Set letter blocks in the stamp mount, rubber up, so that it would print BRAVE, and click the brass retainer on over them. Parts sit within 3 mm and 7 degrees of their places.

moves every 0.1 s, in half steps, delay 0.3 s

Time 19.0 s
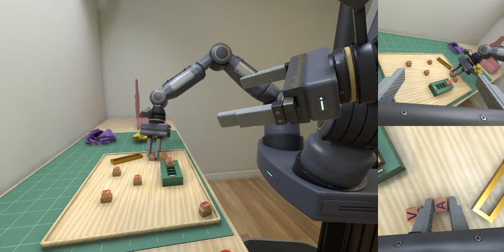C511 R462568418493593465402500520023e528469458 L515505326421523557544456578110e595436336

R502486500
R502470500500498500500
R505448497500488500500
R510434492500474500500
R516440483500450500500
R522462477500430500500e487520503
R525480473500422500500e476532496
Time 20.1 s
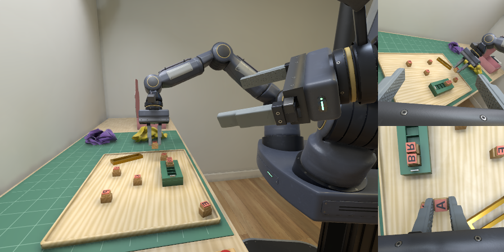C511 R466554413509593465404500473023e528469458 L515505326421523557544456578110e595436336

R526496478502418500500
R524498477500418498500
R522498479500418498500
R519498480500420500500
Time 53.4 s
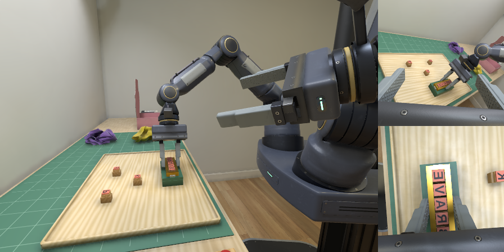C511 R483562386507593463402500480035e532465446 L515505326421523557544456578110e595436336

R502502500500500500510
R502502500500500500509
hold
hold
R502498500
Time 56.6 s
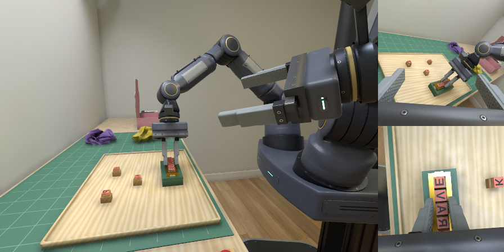C511 R483560384507592463402499480022e532464445 L516505326421523557544456578110e595436336

R501522502
R501512502
R501502502
R502496500
R502492500500500500523
hold
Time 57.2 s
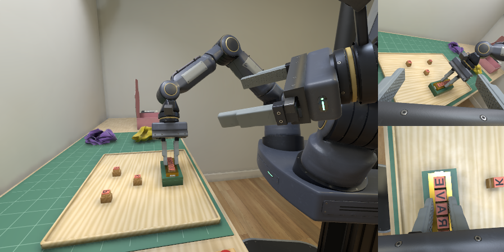C511 R483560384508593463402500480022e532464445 L516505326421523557544456578110e595436336

R503494503
hold
hold
hold
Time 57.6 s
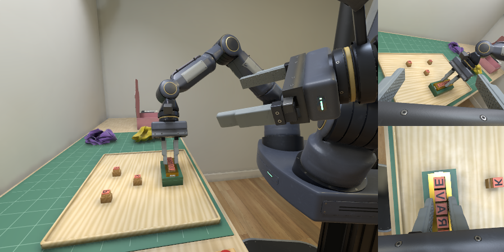C511 R483559384508593463402500480022e533464445 L515505326421523557544456578110e595436336

hold
R501502502
R501504504
R500510508
R500512510
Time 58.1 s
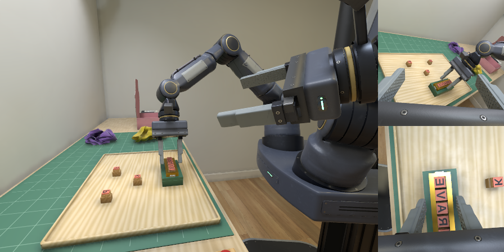C511 R483559384508593463402500480045e533464445 L515505326421523557544456578110e595436336

R500510510
R501506506
hold
hold
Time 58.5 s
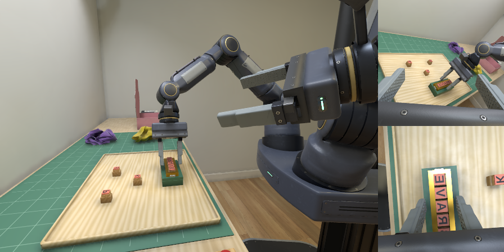C511 R483561385508593463402500480045e532464446 L515505326421523557544456578110e595436336

R501500502500500500481
hold
hold
hold
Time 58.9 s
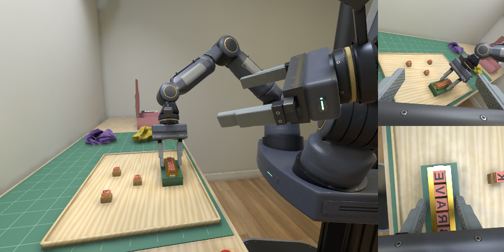C511 R483562386508593463402500480045e532465446 L515505326421523557544456578110e595436336

R504498501
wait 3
R504496501
R504492501
hold
hold
R504494501
R504496501500500502520
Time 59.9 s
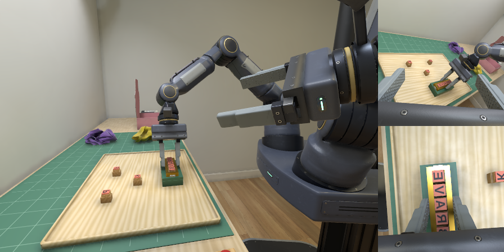C511 R483562386508593463402500480035e532465446 L515505326421523557544456578110e595436336

hold
hold
hold
hold
hold
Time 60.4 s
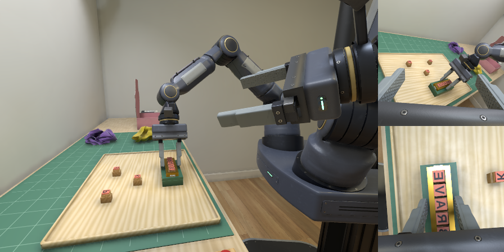C511 R483562386507593463402500480048e532464446 L516505326421523557544456578110e595436336

hold
R502490500
R501476502
R501452504
R502430509
R507416522
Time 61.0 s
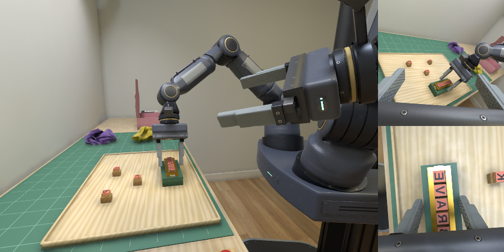C511 R483561386507593463402500480055e532464446 L515505326421523557544456578110e595436336

R513410540
R517414556
R519420566
R519434564
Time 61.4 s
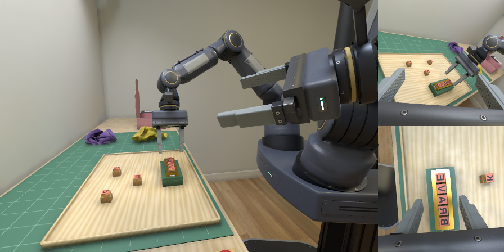C511 R483549388507593463402499480055e537458449 L515505326421523557544456578110e595436336

R517442558
R515458541
R510474527
R505488514
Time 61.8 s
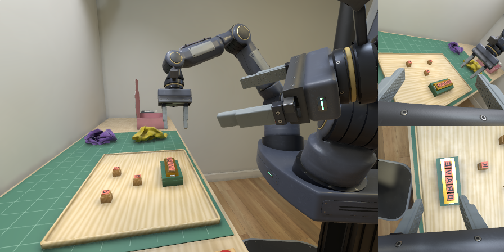C511 R486533400507593463402499480055e546450458 L516505326421523557544456578110e595436336

hold
hold
hold
hold
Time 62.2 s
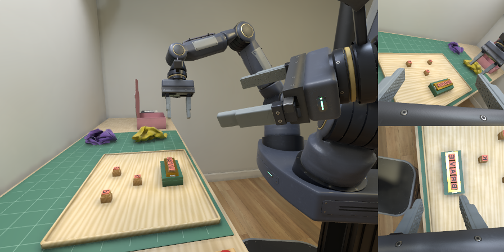C511 R488527406507593463402499480055e551448462 L515505326421523557544456578110e595436336

hold
hold
hold
hold
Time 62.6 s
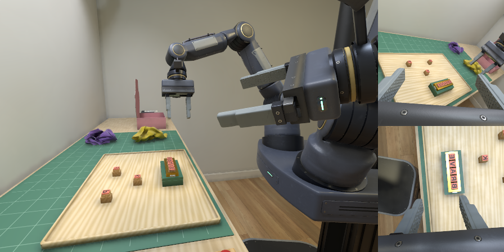C511 R488527406507593463402500480055e551448461 L515505326421523557544456578110e595436336

hold
hold
hold
hold
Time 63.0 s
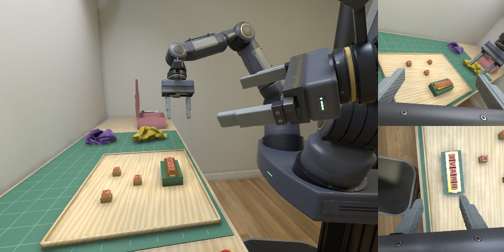C511 R488527406507593463402500480055e551448461 L515505326421523557544456578110e595436336

done
